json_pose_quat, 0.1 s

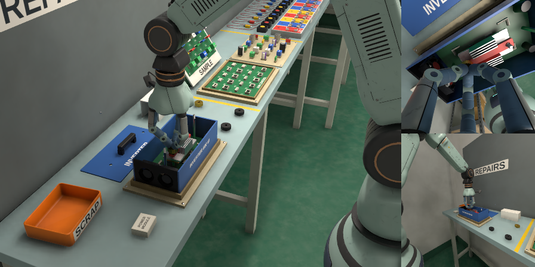R 407 5 85, 0 0 -100, -87 -50 0, 2, tips 0 -9 146, 8 5 146, -8 4 146. Base. Camera 48 700 613, 33 -77 -54, -92 -39 0
{"arm": {"position": [0.407, 0.005, 0.085], "rotation": [0.000, -0.866, 0.500, 0.000], "gripper": 0.002, "thumb": [0.000, -0.009, 0.146], "index": [0.008, 0.005, 0.146], "middle": [-0.008, 0.004, 0.146]}, "base": [0.000, 0.000, 0.000]}

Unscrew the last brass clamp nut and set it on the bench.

{"arm": {"position": [0.406, 0.006, 0.076], "rotation": [0.000, -0.963, 0.268, 0.002], "gripper": 0.005, "thumb": [0.000, -0.010, 0.146], "index": [0.009, 0.005, 0.146], "middle": [-0.008, 0.005, 0.147]}}
